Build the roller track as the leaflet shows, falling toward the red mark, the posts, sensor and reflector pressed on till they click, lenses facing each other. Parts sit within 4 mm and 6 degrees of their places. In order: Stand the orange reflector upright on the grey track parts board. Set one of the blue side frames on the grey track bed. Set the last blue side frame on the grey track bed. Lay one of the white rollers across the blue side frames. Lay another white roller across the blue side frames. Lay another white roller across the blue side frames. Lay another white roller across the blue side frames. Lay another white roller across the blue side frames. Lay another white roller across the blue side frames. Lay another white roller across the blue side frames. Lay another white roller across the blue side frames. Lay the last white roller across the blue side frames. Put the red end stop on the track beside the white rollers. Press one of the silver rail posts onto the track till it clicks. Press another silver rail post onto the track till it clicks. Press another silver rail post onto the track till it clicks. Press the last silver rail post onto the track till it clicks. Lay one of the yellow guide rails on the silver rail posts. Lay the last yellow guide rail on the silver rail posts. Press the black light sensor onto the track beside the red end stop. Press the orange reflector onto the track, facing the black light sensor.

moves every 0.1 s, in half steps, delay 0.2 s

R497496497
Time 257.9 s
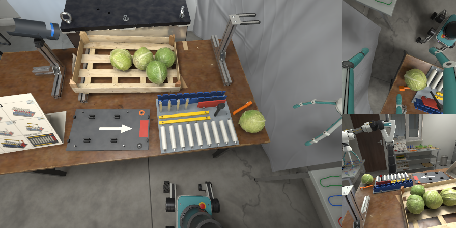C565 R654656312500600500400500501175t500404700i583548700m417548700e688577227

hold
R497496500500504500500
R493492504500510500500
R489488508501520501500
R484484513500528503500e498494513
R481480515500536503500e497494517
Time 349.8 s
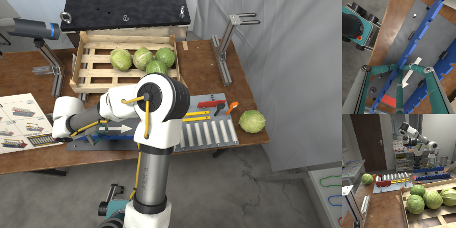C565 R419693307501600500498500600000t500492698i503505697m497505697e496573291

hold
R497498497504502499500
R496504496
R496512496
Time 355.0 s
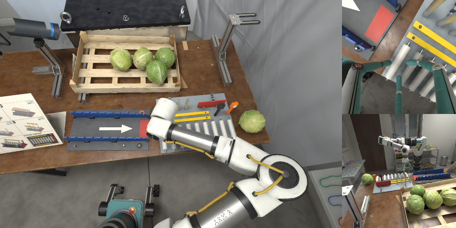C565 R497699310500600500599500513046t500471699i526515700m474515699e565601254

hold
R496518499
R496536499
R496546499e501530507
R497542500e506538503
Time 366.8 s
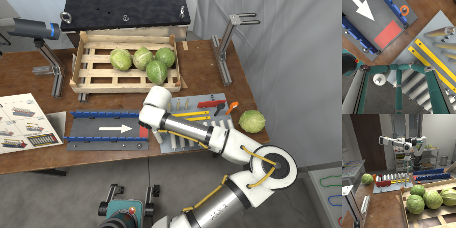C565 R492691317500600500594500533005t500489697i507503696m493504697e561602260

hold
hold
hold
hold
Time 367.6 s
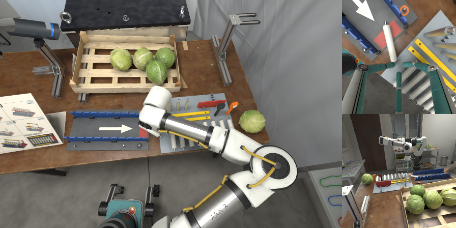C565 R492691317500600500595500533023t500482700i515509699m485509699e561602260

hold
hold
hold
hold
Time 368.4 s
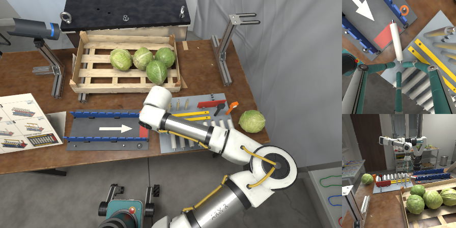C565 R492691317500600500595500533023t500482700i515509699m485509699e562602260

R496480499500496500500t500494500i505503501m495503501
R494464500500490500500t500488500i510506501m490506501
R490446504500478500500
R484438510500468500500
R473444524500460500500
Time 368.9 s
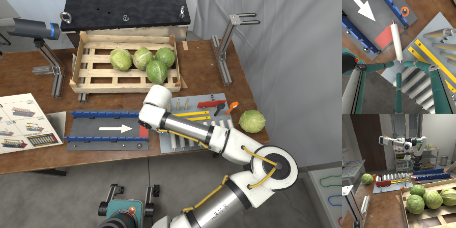C565 R491688317500600500593500536040t500473700i522513700m477513700e561600260

R461462532500458500500
R457496536500456500500
R461528532500454500500
R470552524500454500500e476518535
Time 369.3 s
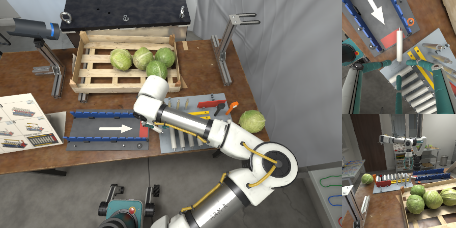C565 R488680321500600500584500553046t500470700i525515700m475514700e558598263

R480564517500454500500
R489568508500458500500
R493566504501460501500
R494560500501470501500
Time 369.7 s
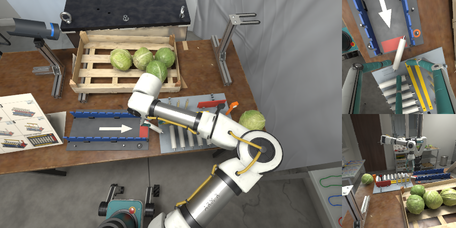C565 R482687326500600499567500574046t500470700i525515700m475514700e553600270

R496550499503480500500
R499532499501490499500
hold
R499502499500498500500
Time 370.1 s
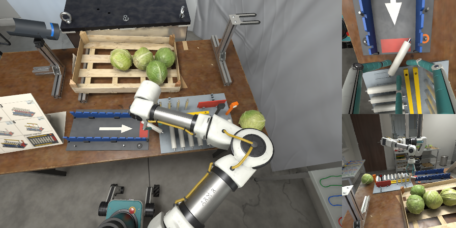C565 R482699326500600500551500586046t500470700i525515700m475514700e553606272

hold
hold
hold
R497516497
R496534499e499512504
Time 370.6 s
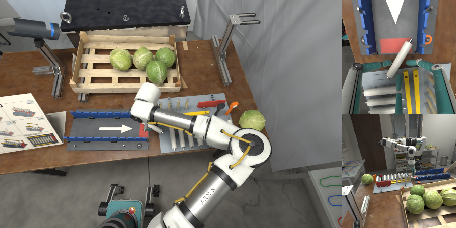C565 R482700326500600500550500587046t500470700i525515700m475514700e553606272

R496542499
R496538499501500501500
R497524497
hold
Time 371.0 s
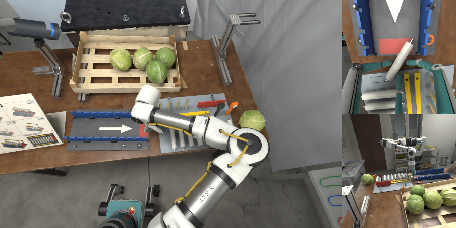C565 R481704327500600500550500587046t500470700i525515700m475514700e552607273

hold
Rt500503500i496498500m504498500
Rt500509500i494497500m508495500
Rt500511500m505497500
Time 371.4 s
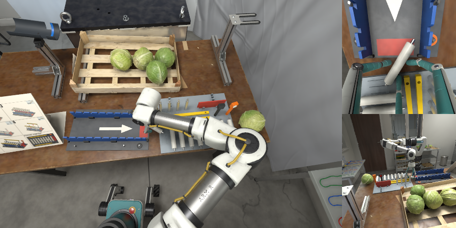C565 R481708326499600500550500587046t500470700i525515700m475514700e552609273

Rt500505500i495497500m505497500
Rt500502499i496497499m504497499
Rt500506498i492494497m509494497
Rt500508497i490494496m510493496
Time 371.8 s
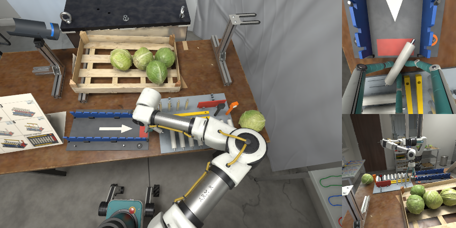C565 R481708326499600500550500587032t500477700i519512700m481512700e552609273

Rt500509498i491494497m510493497
Rt500509498
Ri496494498m505494498
Rm504494498
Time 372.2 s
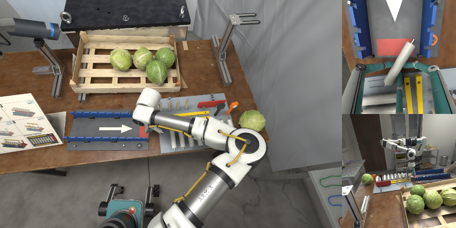C565 R481708326499600500550500587023t500478699i512510698m488510698e552609273

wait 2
R499482499
R499468499
R499456499i498494499m503494498
R497456497
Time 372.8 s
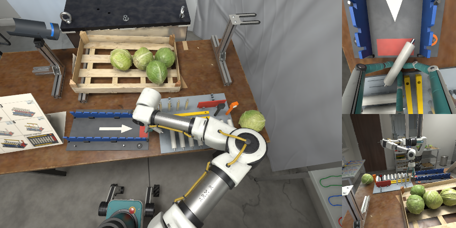C565 R481707326499600500550500587023t500477700i512510698m488510698e552608273

R496468499
R497482497i495495498m504495498
hold
hold
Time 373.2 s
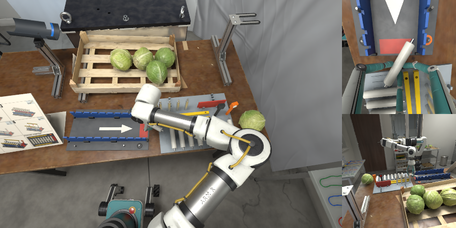C565 R481701326499600500550500587023t500477700i513510698m489509698e553606272

hold
R496480499500496500500
R496460499500490500500
R490438498500480500500e501472493
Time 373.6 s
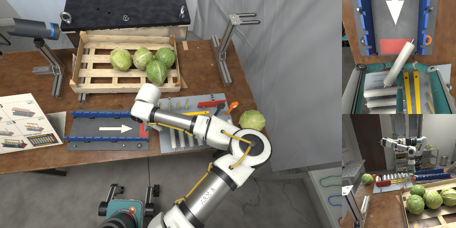C565 R481700326499600500549500587022t500478700i512510698m489509698e553606272

R486426497500470500500e496464496
R472418497501462501500
R460414497501456501500
R446420497500454503500
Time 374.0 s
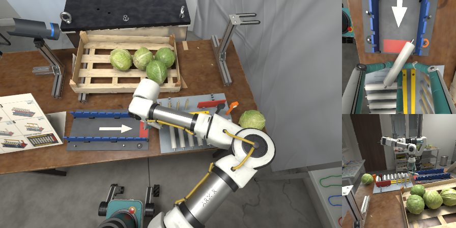C565 R480692326499600500541500591022t500478700i512510698m489509698e553602271

R434428498499454501500i497493498
R422440498499454501500
R414450498499454501500
R408462498500454503500e444478540
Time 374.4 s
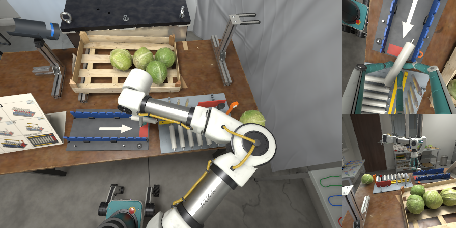C565 R472679326498600500515500599022t500478700i512510698m489509698e549596274

R405474497500454503500
R402482497500454503500
R401488496500454503500
R400492497500454503500
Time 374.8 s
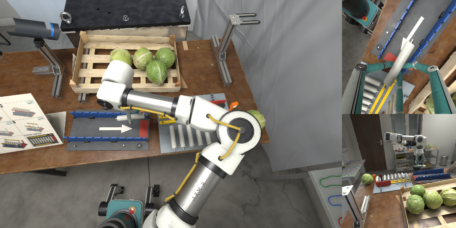C565 R457672326497600499488500599022t500478700i512510698m489509698e539592281

R401496496500454503500e426502542
R400498497500454503500e426502539
R401498496500452503500e425508537
R401498496499452504500e422508534
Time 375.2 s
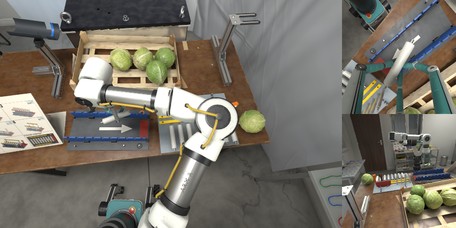C565 R439671326496600498458500591022t500478700i512510698m489509698e523592290

R401498499499454504500
R400496497500454503500
R400498497500454503500
R400500497499454501500
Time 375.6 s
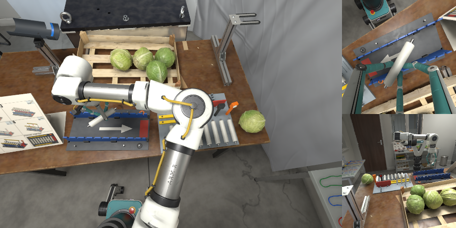C565 R424671326495600496437500578022t500478700i512510698m489509698e512592295

R401502499499454501500
R401506496499454501500
R401510496499454501500e404520513
R404516496499454501500e402520509
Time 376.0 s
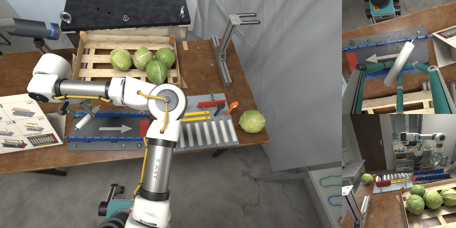C565 R407671326496600493419500558022t500478700i512510698m489509698e496595299

R405524497499454501500
R410536496499454501500
R417546498500454503500
R432558496501454501500
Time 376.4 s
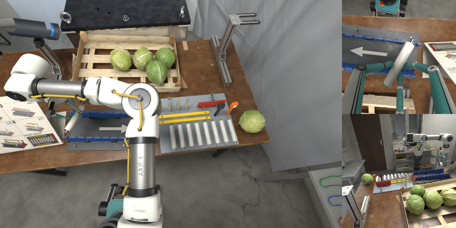C565 R391674325497600491406501534022t500478700i512510698m489509698e479599301

R449566497500458500500
R467564498500468500500e456540498
R482554498500480500500
R493534499
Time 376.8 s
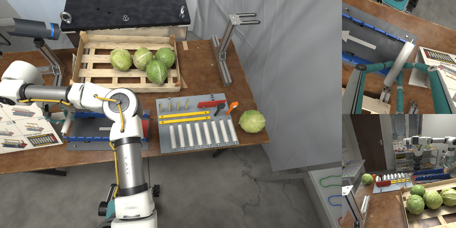C565 R379683325499599490400500507022t500478700i512510698m489509698e466606301

hold
hold
hold
hold
